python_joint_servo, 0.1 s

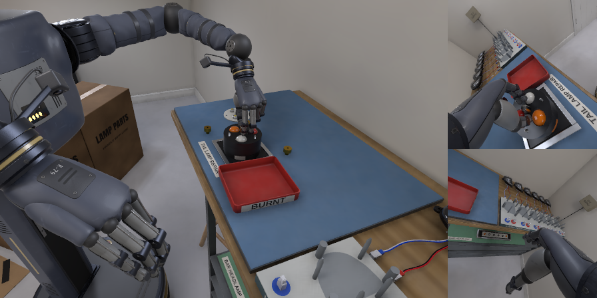R joints 69 70 -45 136 70 -95 58, 430 -262 208, 0 0 -100, 100 0 0, 96, tips 15 -12 123, 21 106 124, 4 106 125, -13 107 122, -28 104 102. L joints 98 59 -103 99 111 -50 -30, 540 217 103, 0 0 -100, -47 88 0, 30, tips 15 -24 125, 24 -70 126, 7 -69 125, -10 -40 66, -21 -39 59. Torso joints 692. Base. Camera 595 -430 497, -14 79 -59, 98 18 1
right.servo_j([1.206, 1.219, -0.786, 2.378, 1.225, -1.653, 1.015])
right.gripper.move(0.096)
right.move_thumb(0.015, -0.012, 0.123)
right.move_index(0.021, 0.106, 0.124)
right.move_middle(0.004, 0.106, 0.125)
right.move_ring(-0.013, 0.107, 0.122)
right.move_little(-0.028, 0.104, 0.102)
left.servo_j([1.706, 1.033, -1.795, 1.734, 1.935, -0.868, -0.526])
left.gripper.move(0.030)
left.move_thumb(0.015, -0.024, 0.125)
left.move_index(0.024, -0.070, 0.126)
left.move_middle(0.007, -0.069, 0.125)
left.move_ring(-0.010, -0.040, 0.066)
left.move_little(-0.021, -0.039, 0.059)
torso.move(0.692)
base.move(0.000, 0.000, 0.000)

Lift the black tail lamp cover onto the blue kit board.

left.servo_j([1.705, 1.035, -1.795, 1.735, 1.935, -0.869, -0.527])
left.gripper.move(0.023)
left.move_thumb(0.015, -0.030, 0.125)
left.move_index(0.024, -0.064, 0.126)
left.move_middle(0.006, -0.065, 0.126)
